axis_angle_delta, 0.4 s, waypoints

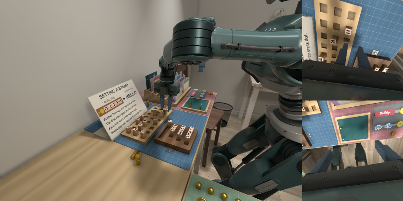R 331 -118 231, 0 0 -100, 0 -100 0, 110. L 459 104 74, 0 0 -100, -100 10 0, 26. Base. Camera 281 717 387, 35 -84 -40, -92 -38 -1

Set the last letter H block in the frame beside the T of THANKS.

right position: 0.0 0.0 0.0
left position: 1.7 -3.0 -1.4; rotation: -0.33 -0.87 -0.37 0.2
base: 0.0 0.0 0.0
